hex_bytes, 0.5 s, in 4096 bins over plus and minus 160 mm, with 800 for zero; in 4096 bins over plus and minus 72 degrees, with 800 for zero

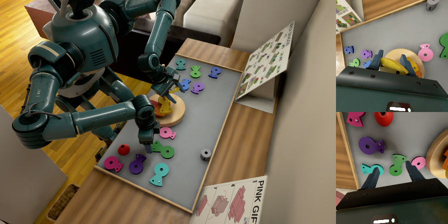R -72 725 439, 5 100 0, 5 0 100, 73. L 38 661 624, 52 85 4, -64 42 -65, 48. Base. Camera 1564, 0 78 63, 100 1 0

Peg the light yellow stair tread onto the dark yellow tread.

8008008058008008005707E180C7A07CC76A80F96C800800800
